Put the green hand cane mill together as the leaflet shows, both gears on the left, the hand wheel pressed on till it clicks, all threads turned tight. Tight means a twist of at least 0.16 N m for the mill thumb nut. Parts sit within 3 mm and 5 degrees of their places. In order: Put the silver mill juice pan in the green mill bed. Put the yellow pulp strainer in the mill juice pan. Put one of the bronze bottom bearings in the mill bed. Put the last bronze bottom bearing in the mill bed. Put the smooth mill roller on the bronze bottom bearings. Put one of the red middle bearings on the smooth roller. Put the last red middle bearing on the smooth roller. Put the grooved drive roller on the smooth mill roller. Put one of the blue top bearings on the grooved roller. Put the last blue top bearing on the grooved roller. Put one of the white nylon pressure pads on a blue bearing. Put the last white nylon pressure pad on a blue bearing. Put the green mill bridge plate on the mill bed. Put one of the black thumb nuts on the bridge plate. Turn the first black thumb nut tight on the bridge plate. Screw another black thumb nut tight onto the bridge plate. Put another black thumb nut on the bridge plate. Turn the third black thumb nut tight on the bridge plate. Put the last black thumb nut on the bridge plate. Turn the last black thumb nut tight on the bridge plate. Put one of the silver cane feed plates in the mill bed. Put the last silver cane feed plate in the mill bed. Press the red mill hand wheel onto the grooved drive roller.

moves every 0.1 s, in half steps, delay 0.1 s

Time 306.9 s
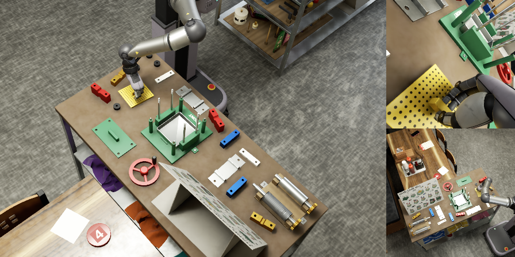C557 R455907556482598513555521419008t512526605i519546602m504547600r490568602e513828572

R502496501t501516496i499494497
R502482501
R502466501
R500454503
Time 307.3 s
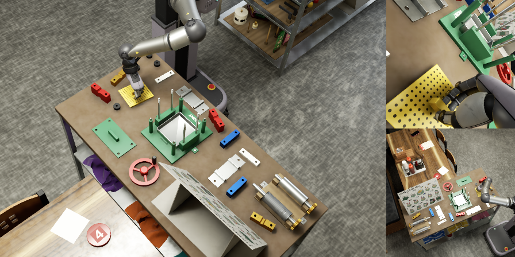C557 R455905556482598513555521419007t513527605i518547602m504547600r490568602e514827573

R500452503
R500464503
hold
hold
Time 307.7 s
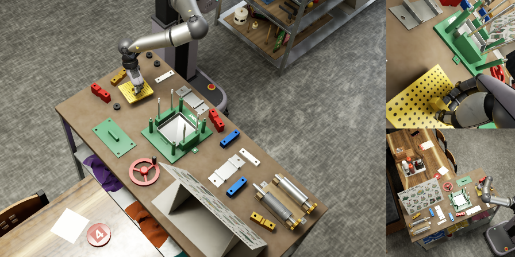C557 R455898556482598513555521419007t513527606i518547602m504547600r490568602e515824574

hold
hold
R502498501
hold
R503500500
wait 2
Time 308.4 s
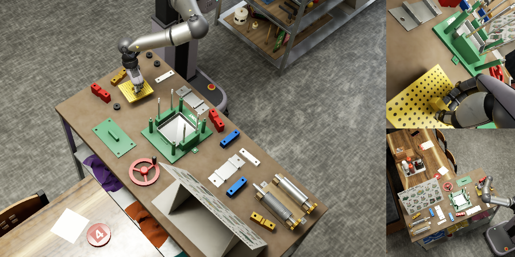C557 R455898556482598513555521419007t513527606i518547602m504547600r490568602e515824574

hold
R503456500500498500500
R507412495500496500500
R515378489500494500500e529462522
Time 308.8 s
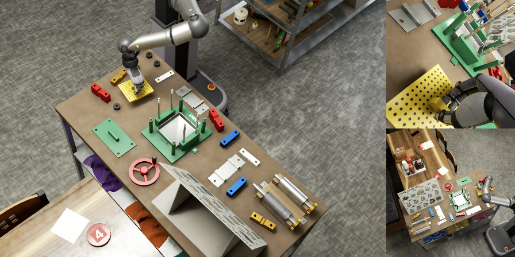C557 R455892556482598513556521420007t513527606i518547602m504547600r490568602e517822575

R524370481502494501500
R536374467503492503500
R547380454
R559392443503494500500
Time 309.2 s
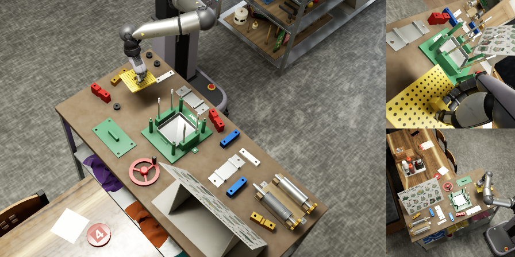C557 R460870550480597513559522423007t513527606i518547602m504547600r490568602e523815580

R570404433503494500500
R578420424502492501500
R584432417502492501500
R589446410502492501500
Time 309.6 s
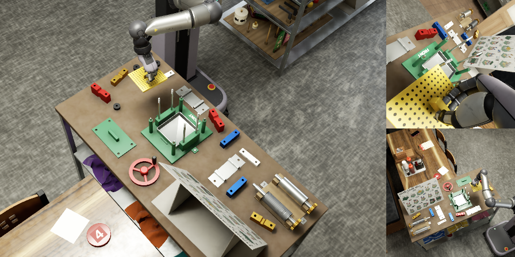C557 R473855537479597514562524426007t513527606i518547602m504547600r490568602e528812584

R593460409502494501500
R596474406502494501500
R596486406502494501500
R592510407500492500500
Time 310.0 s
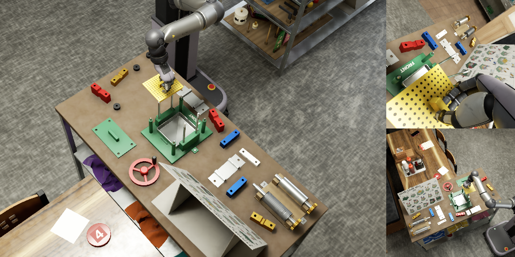C557 R492849518477596515565527429007t513527606i518547602m504547600r490568602e529814584

R584536417500492500500
R559570443
R530594471
R509608492
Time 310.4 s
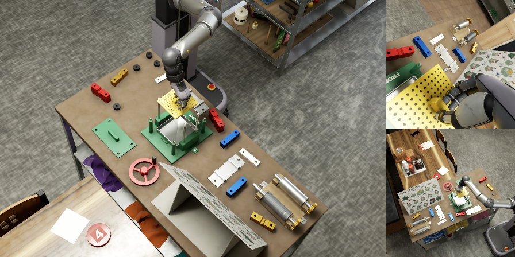C557 R501859508477596515567527431007t513527606i518547602m504547600r490568602e528820580

R502610501e519556493
R499610504
R499610504
R499606504
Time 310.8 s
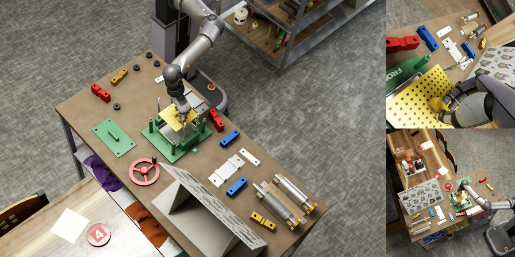C557 R501882508477596515567527431007t513527606i518547602m504546600r490568602e531830579

R500596503
R499564502
hold
hold
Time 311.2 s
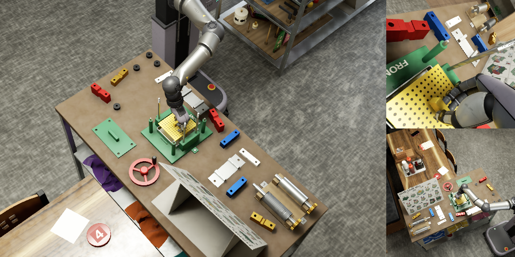C557 R501893508477596515567527431007t513527606i518547602m504546600r490568602e532836578

hold
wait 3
R499496504
hold
hold
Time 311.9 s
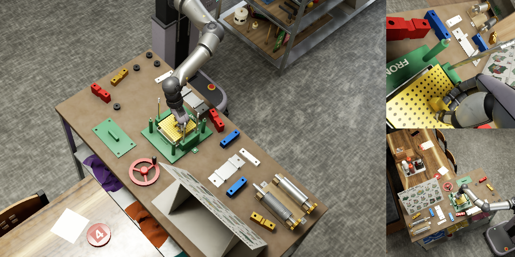C557 R501893508477596515567526431007t513527606i518547602m504546600r490568602e532836578

hold
R500508503497498500500
R503518503
R503524503
R502524501
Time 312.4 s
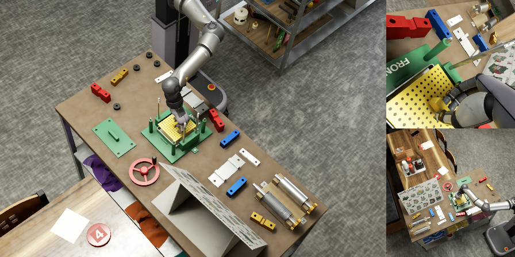C557 R501895508477596513568526431007t513527606i518547602m504546600r490568602e532837578

R500526503
R499528504
R500528503
R500526503
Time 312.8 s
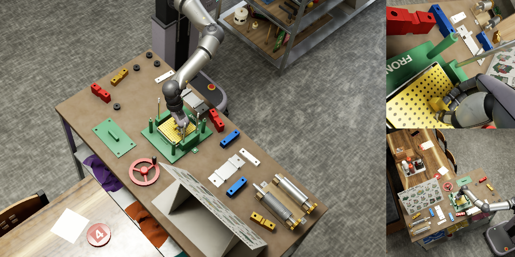C557 R501900508477596513568526431007t513527606i518547602m504546600r490568602e532839578

R500518503
hold
hold
R500500503
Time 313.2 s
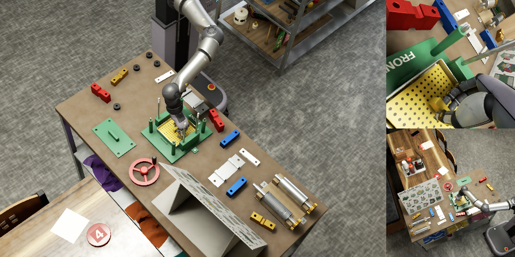C557 R501903508477596513568526431007t513527606i518547602m504546600r490568602e532841578

hold
Rt500493500i500504500m500505501
Rt503488501i499504500m500504500
Rt505486501i499504500
Rt503487500i499504500m500505500
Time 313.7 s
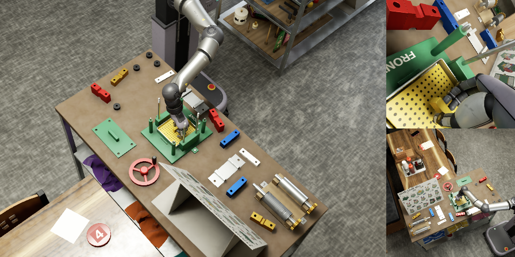C557 R501903508477596513568526431020t515517606i517550602m504550600r490568602e532841578

Rt498491499i500507502m500507503
Rt496493498i500508502m500508503
Rt497497499
Ri500504501m500504502
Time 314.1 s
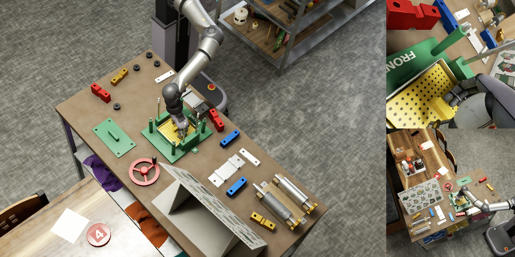C557 R501903508477596513568526431037t513508605i517558604m504558602r490568602e532841578

hold
Rt499501500i500501501m500502502
Ri500501501
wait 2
R500460503t500501499i500508500m500508500r500501500
R500422503
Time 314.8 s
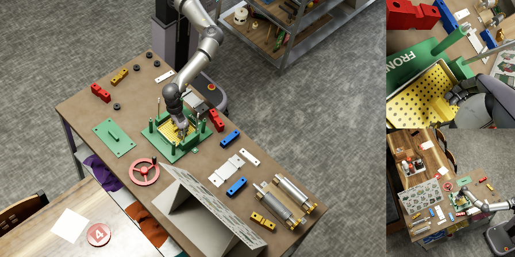C557 R501900508477596513568526431042t512509605i517564605m503565605r490569602e532840578

R502388501
R500374503
R500370503e495448506
R499368504
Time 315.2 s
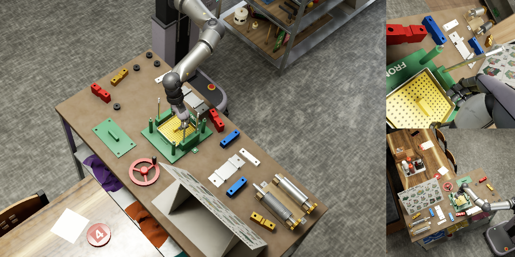C557 R501881508477596513568525431046t512510604i517568605m503569605r490569602e532830579

R496370507497498500500
R487372515496498499500
R468392538495496496500
R444418563495496496500
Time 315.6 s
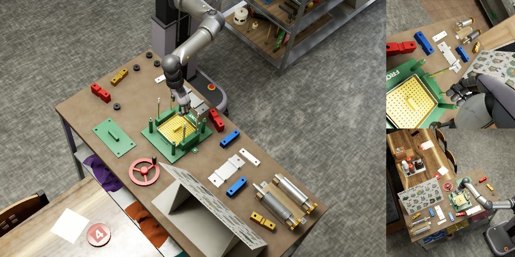C557 R499859510478597511569524432046t512510604i517569605m503569605r490569602e530820581

R424454583494494495500
R414484592494494495500
R411508598494494495500
R410522599494494495500
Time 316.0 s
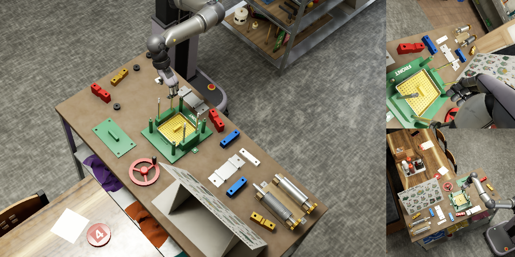C557 R485855525480598506572519433046t512510604i517569605m503569605r490569602e530813584

R411532598494494495500e475490492
R411540595495494496500e466496484
R413546594495494496500
R414548592494494495500
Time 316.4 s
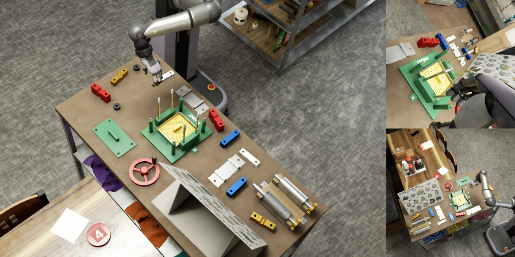C557 R469861542483599501575514435046t512510604i517569605m503569605r490569602e524811582

R417552592494494495500
R418554590494494495500e416478484
R419558589495494496500e407480486
R422564586495494496500
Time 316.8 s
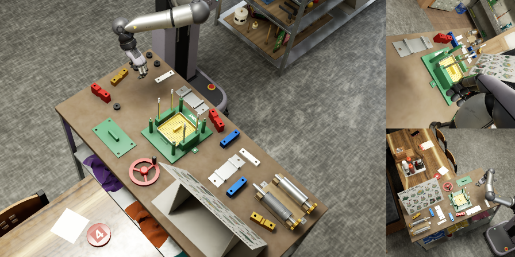C557 R454871557487599497578508438046t512510604i517569605m503569605r490569602e510808579

R423570584495494496500
R426574581494494495500
R431582575494494495500
R440590567494494495500
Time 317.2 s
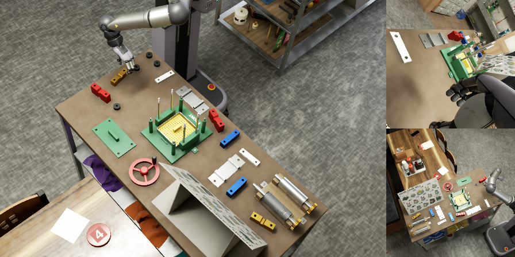C557 R439887573491599492581503441046t512510604i517569605m503569605r490569602e491812576

R454596551495494496500
R473592532497496497500
R489562517
R498530506
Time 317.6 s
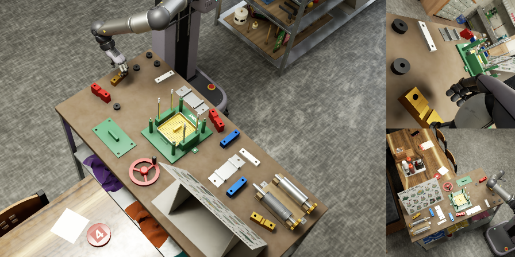C557 R434901578493599490582500443046t512510604i517569605m503569605r490569602e477819576

hold
R502500501
hold
R502498501
hold
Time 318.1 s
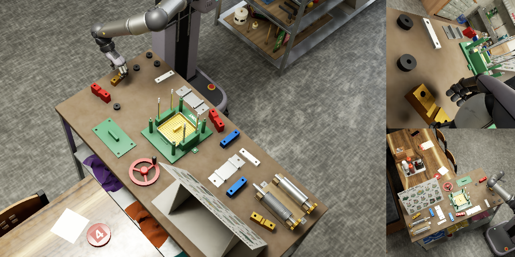C557 R434902578493599490582500443046t512510604i517569605m503569605r490569602e476819576

hold
R503498500
R503500500
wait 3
R502516501498498499500
R502534501
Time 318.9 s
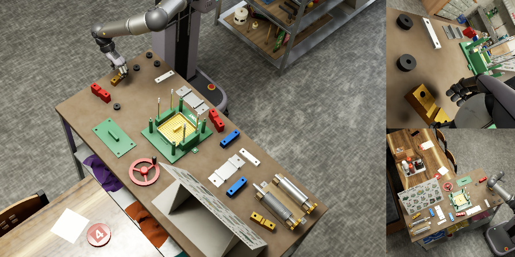C557 R434903578493599490582500443046t512510604i517569605m503569605r490569602e476819576

R502546501
R502544501
R502528501
hold
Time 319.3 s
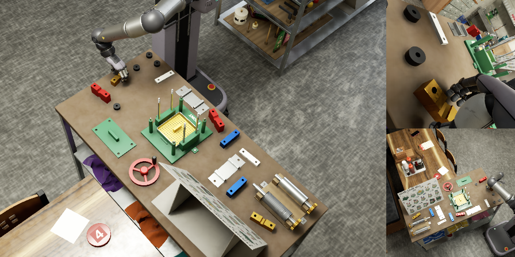C557 R434910578494599490582499443046t512510604i517569605m503569605r490569602e472822576

hold
hold
Rt500508500i500494500m500493500
Rt500519501i501493502m499492503
Rt500519500i501493501m499492502
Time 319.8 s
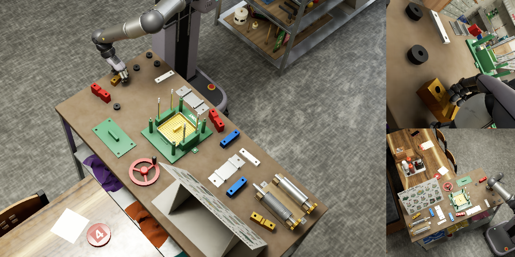C557 R434910578494599490582499443035t512517604i518564606m503564606r490569602e472823576

Rt500514500i501493501m500491501
Rt500511499i500491500m501489499
Rt501515497i500491500m501489498
Rt502520494i499491499m500488497
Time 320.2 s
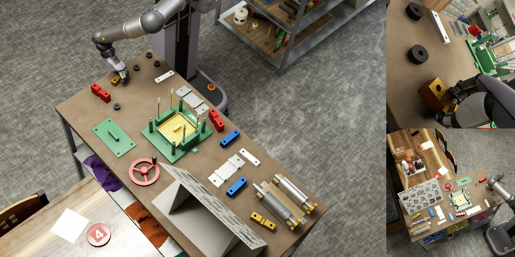C557 R434910578494599490582499443019t512526606i518558607m503558608r490569602e472822576

R502500501t502522493i499489498m500488497
Rt502522493i499488498
Rt501523493
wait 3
R505472497
